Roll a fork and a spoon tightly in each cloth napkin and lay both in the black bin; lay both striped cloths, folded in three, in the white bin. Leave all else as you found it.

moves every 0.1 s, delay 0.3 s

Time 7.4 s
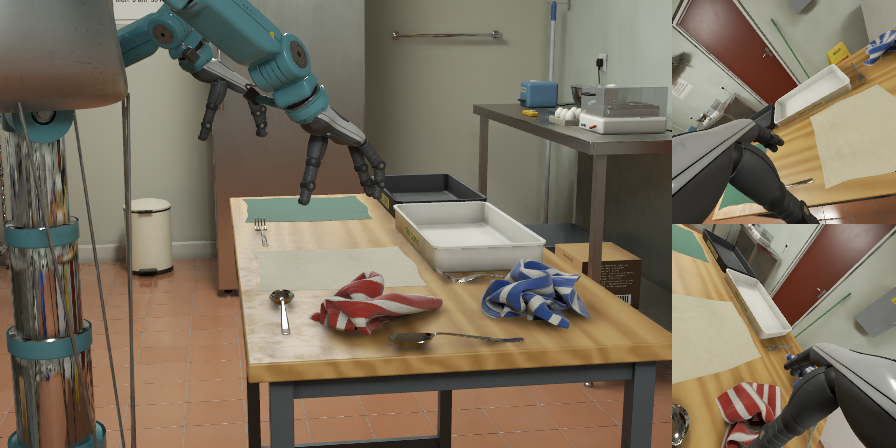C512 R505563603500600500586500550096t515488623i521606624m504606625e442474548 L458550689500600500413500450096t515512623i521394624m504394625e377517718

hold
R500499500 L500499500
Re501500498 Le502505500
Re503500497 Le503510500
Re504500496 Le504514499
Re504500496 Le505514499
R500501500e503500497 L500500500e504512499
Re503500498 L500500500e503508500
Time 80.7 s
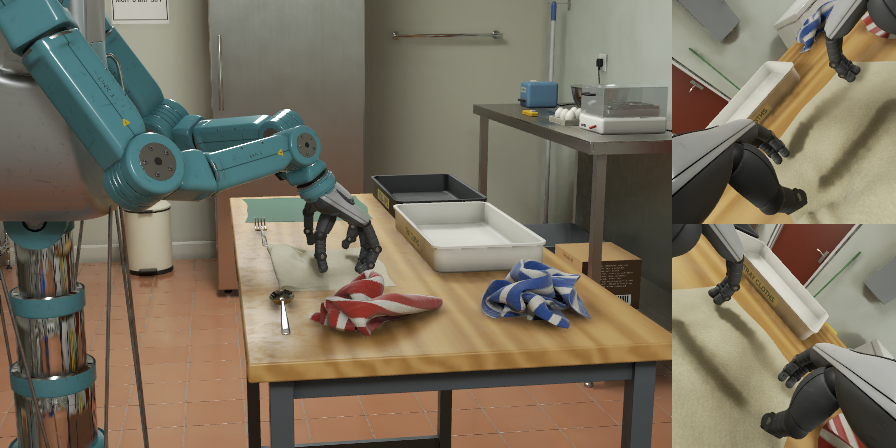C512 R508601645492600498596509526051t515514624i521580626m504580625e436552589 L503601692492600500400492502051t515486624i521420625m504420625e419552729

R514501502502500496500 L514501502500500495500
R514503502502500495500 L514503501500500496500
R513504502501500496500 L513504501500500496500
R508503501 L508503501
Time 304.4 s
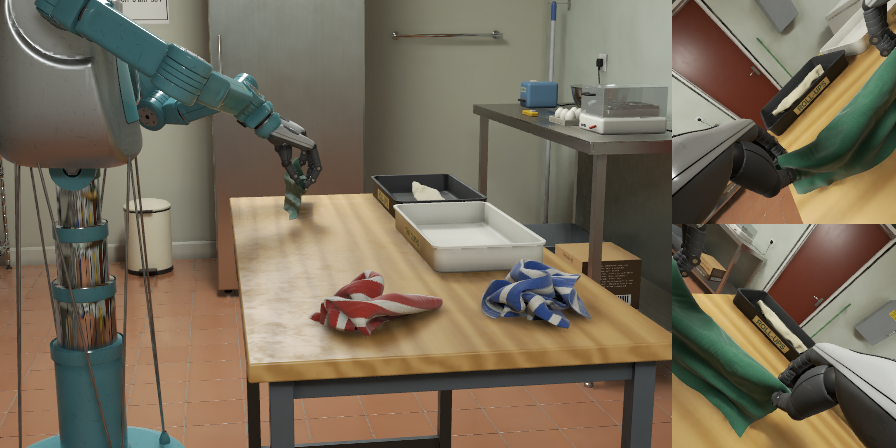C512 R487587776511599501598489518000t516543622i522557625m504555624e433524704 L481587836511599501401511496000t516457622i520441625m504444623e391555874

hold
hold
hold
L499500500
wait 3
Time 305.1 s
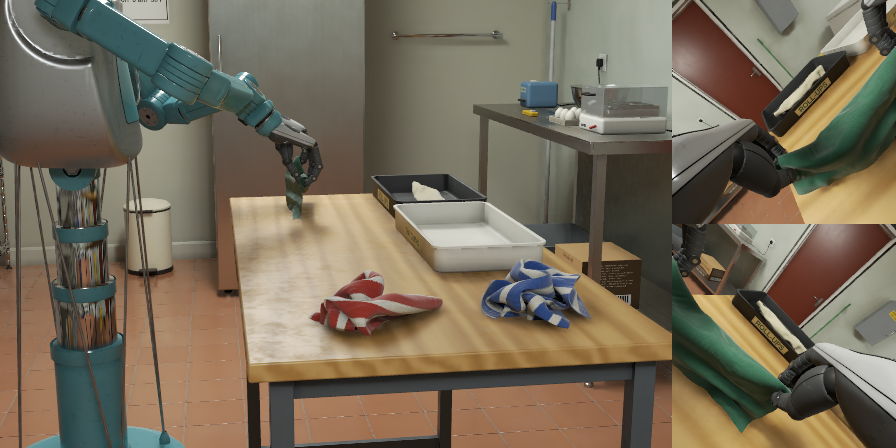C512 R488587776511599501598489518000t516543622i522557625m504555624e433524704 L481587835511599502401511496000t516457622i520441625m504444623e391555874

R507493500501500498500 L506493501500500499500e506496503
R513485501501500497500 L513486501500500498500
R518482501500500497500 L518483501500500497500
R520484502500500498500 L520484501500500497500
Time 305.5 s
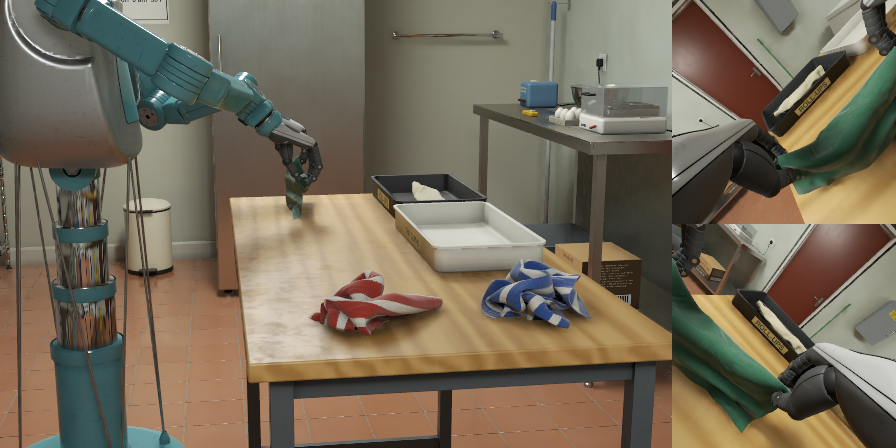C512 R488586777512599501598488518000t516543622i522557625m504555624e434524704 L481586835512599502401512496000t516457622i520441625m504444623e392554875

R522486502501500498500 L522485502500500497500
R522487502501500497500e507491506 L522487502500500497500
R522489502500500497500 L522489501500500497500
R522490502500500497500 L522490502500500497500
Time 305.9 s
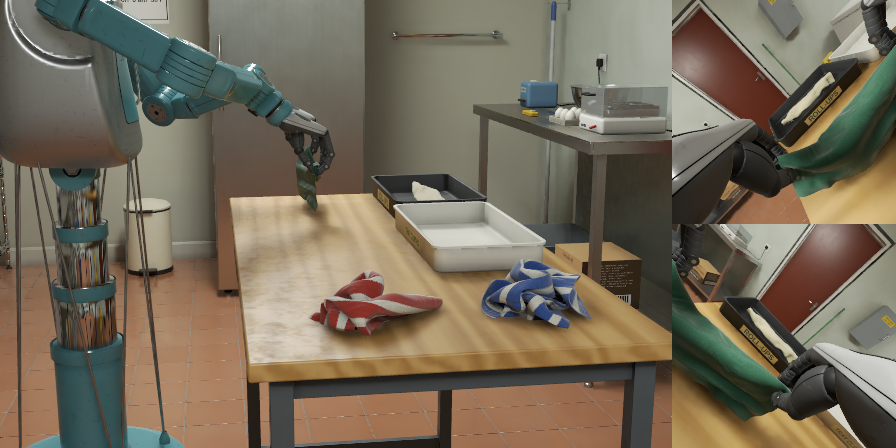C512 R497579777515599502597484518000t516543622i522557625m504555624e436520706 L490579836516599502401516496000t516457622i520441625m504444623e398551873

R521493501500500497500 L522492502
R520494502 L520494502501500498500
R517496502501500498500 L517496501501500498500
R514496501501500498500 L514497501500500498500
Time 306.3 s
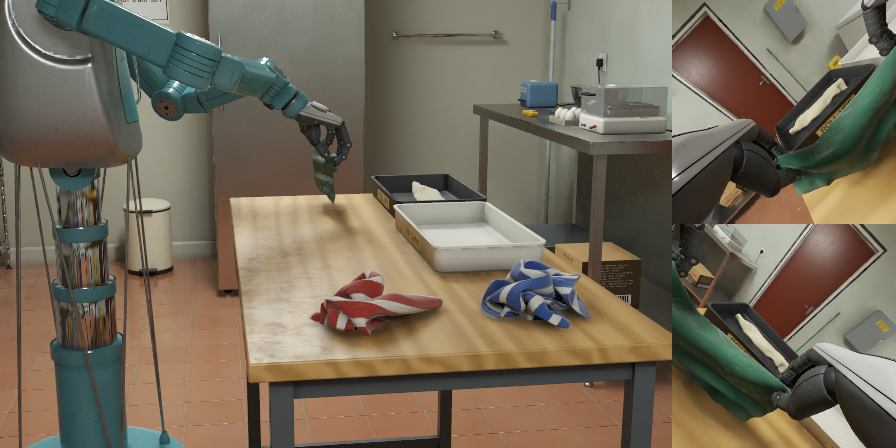C512 R506575778520598502596480518000t516543622i522557625m504555624e439518709 L500575837519598502402519496000t516457622i520441625m504444623e405547871

R508498500 L508498501
L503498500500500499500
R500500500
L499500500
